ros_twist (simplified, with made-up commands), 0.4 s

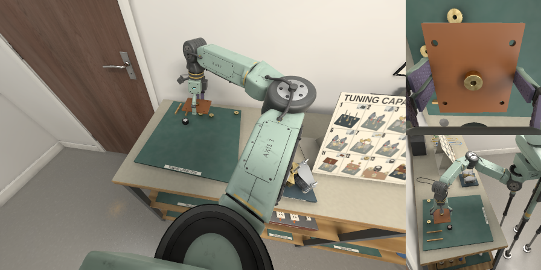R 785 122 94, 1 0 -100, -100 8 -1, 103. Base. Camera 234 12 495, 67 10 -74, 15 -99 0

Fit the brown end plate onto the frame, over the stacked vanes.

twist: {linear: {x: -0.166, y: -0.226, z: 0.035}, angular: {x: 0.00, y: -0.01, z: 0.04}}
gripper: {position: 0.093}
cmd_vel: {linear: {x: 0.000, y: 0.000}, angular: {z: 0.000}}
